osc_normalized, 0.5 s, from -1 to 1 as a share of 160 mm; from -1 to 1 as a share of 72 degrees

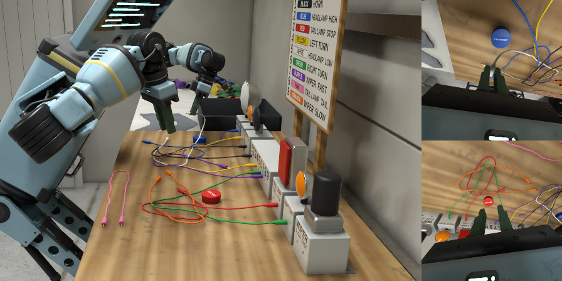R 367 -390 220, 23 14 -96, -50 87 0, 26. L 454 193 121, -35 -3 -94, 5 -100 2, 10. Base. Camera 388 -1468 519, 8 95 -30, 100 -7 3

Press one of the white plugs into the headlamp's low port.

[0.000, 0.000, 0.000, 0.000, 0.000, 0.000, 0.52, 0.048, 0.025, 0.003, 0.000, 0.003, 0.144, 1.00, 0.000, 0.000, 0.000]
